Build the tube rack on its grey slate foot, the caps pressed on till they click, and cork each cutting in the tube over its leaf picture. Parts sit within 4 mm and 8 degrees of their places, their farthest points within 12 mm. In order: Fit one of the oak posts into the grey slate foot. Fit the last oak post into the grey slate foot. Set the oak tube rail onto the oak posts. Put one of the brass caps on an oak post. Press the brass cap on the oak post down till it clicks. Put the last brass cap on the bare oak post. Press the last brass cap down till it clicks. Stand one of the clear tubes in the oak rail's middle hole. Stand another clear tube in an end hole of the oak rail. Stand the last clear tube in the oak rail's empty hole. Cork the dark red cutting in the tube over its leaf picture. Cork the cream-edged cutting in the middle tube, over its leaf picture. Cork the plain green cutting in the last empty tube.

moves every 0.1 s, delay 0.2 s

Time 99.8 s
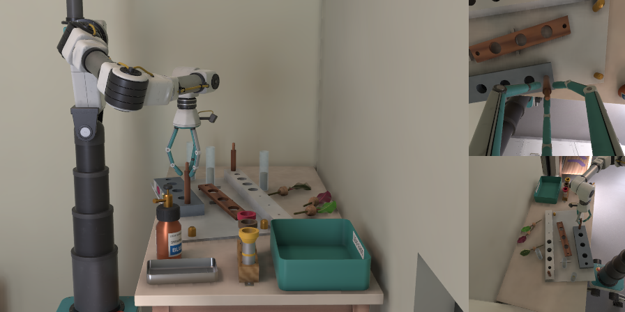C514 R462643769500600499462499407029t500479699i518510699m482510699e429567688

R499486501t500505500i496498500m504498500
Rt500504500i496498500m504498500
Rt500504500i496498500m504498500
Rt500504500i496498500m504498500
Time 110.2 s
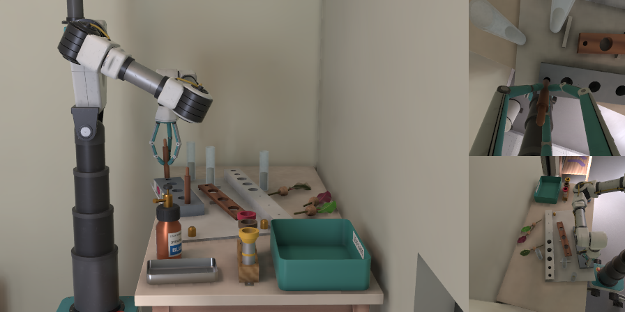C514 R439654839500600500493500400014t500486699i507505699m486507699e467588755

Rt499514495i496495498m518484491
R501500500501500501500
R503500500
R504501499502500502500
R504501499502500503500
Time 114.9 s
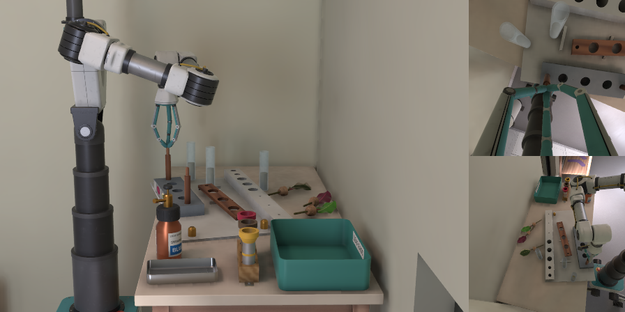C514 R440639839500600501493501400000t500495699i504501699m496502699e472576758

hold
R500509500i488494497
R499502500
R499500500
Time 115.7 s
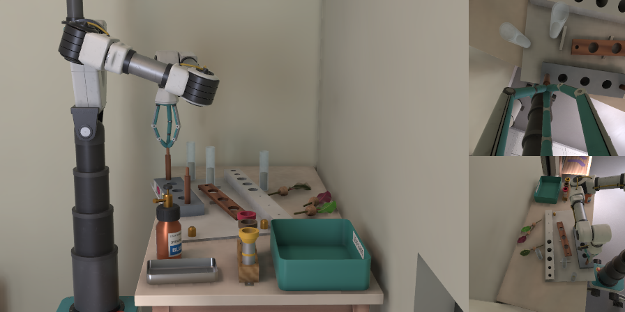C514 R440638839500600500493500400000t500494700i504501700m495502700e472576758

R517493481506499491500t500488500i512508500m489507500
R528506469508499487500t500483500i515509500m485509500
R534518462508499485500t500483500i516509500m484510500
R538526459507499485500t500483500i515509500m484509500
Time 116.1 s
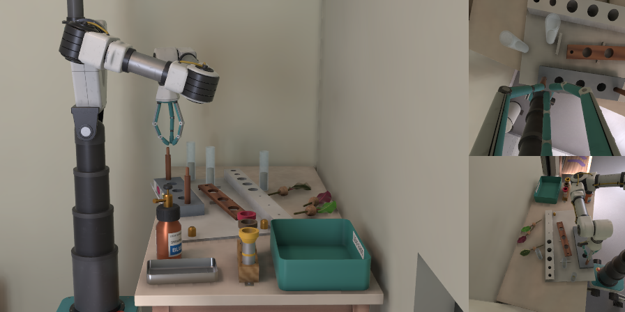C514 R444635836506600505494505400018t500484699i513508699m487507700e473573753

R540529459505500487500t500483500i515509500m485509500
R541528460503501489500t500483500i515509500m485509500
R542527460501501491500t500488500i512507500m489507500
R543525461500501492500i507504500
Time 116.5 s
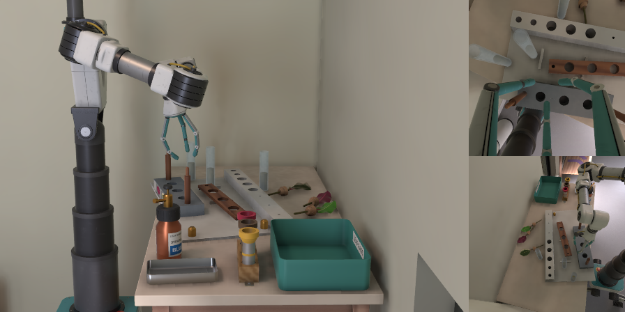C514 R459644823522597513496514401064t500461699i533519700m467519700e465572730

R544524461499502494500
R544523461497503497500m499500500
R544522462497503499500
R540521466496502500500
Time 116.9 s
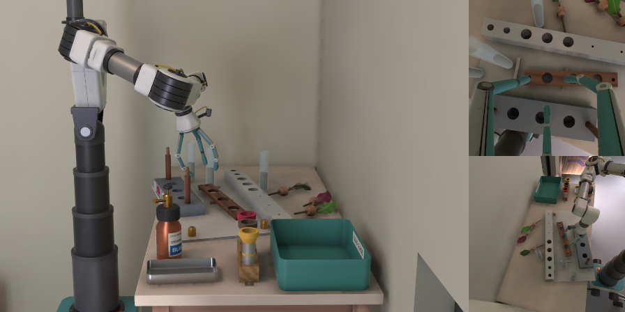C514 R475653809531594513495515401083t500452699i542524700m459524700e456572713

R533520472497502501500
R523517481497501501500
R513515489498501501500e498499497
R506509496
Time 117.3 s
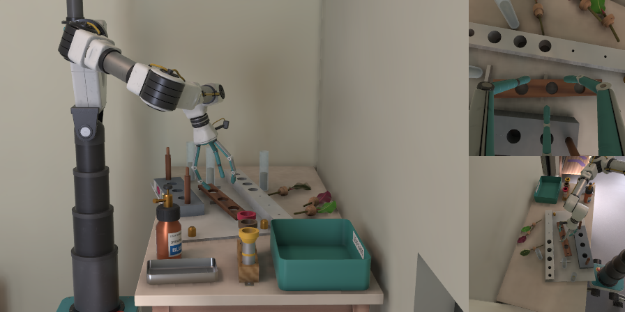C514 R489661797530595508492511401083t500452699i542524700m459524700e450570707

hold
hold
R499499501
hold
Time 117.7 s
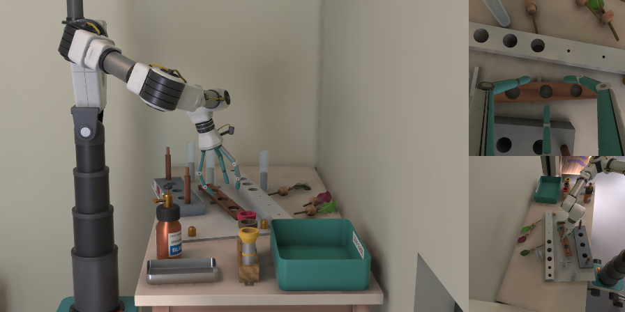C514 R491664795530595507492510401083t500452699i542524700m459524700e451570707

R499500501500500501500
R500502501500500504500
R501504501500500507500
R502507501500500511500
R503509501499499514500
R504511501499499516500
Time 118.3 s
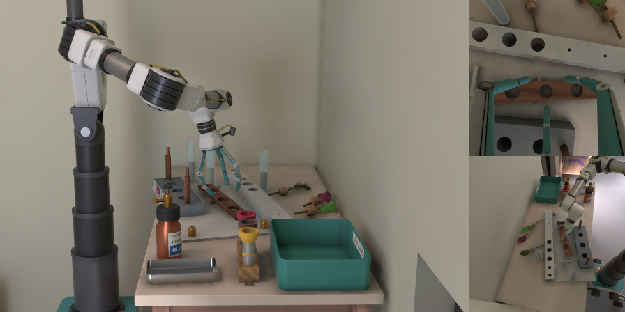C514 R491665795526596507492509401083t500452699i542524700m459524700e451571707

R504512502499499517500
R503512502500500515500
R502513502500500512500t500503500i498498500m503499500
R501513501500500507500t500508500i493496500m507496500
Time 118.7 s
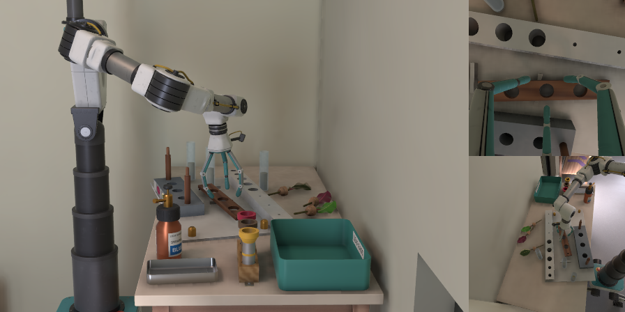C514 R492669795509599506491506401083t500452699i542524700m459524700e454572712

R500513501t500502500i498499500m502499500
R499509501t500506500i492495499m508495499
Ri497498500m503498500
Ri496498500m500499500
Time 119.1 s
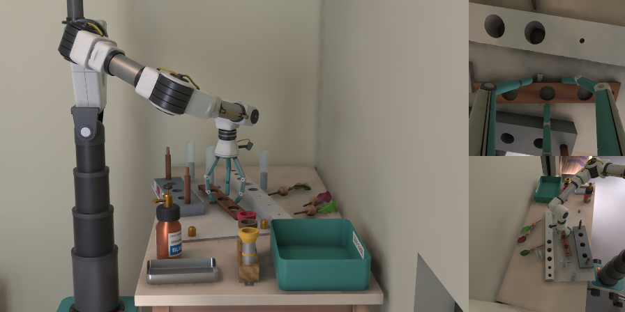C514 R492674795497600505490505401073t500457699i537521700m463521700e456575715

Ri496499500m505497500
Rt500506499i491496498m512493498
Rt500507499i490495498m514492498
R499500501t500509498i489495498m514491497
Rt500508499i490497499
Ri490497499m512492498
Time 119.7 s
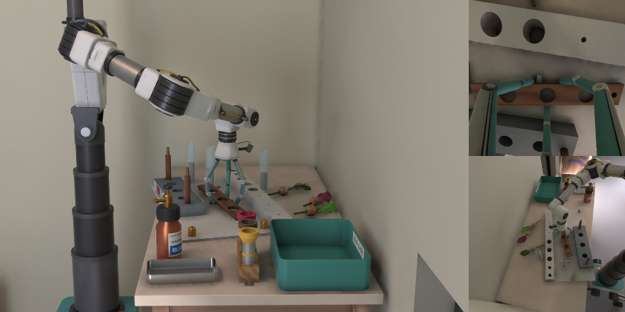C514 R492675795497600505490505401066t500461699i534518699m465521700e456575716

R499495501
R499486501i489498498
R495474502499500500500
R490462504497500500500
R482454506495500500500i491495499
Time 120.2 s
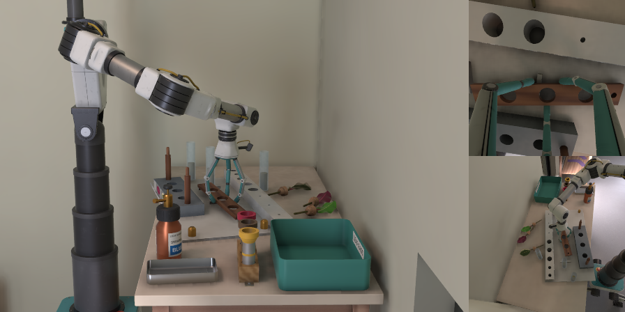C514 R492673795497600505490505401065t500462699i533519699m464521700e456575715

R476449509495501500500
R469448510495502501500
R465449511496504501500e505477498
R461451512497505500500
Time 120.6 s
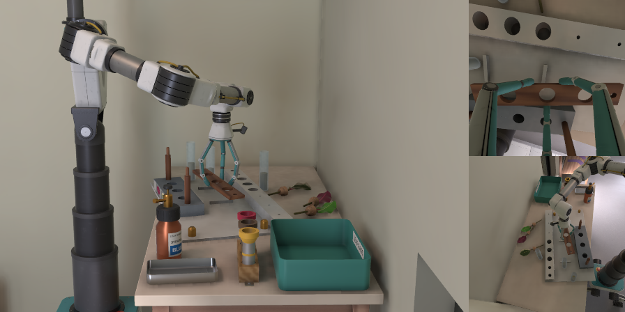C514 R486658796498600501490501401065t500462699i532517699m464521700e457569714

R459454513498506500500
R455459514499506500500
R453465514500505500500
R453476514501504499500
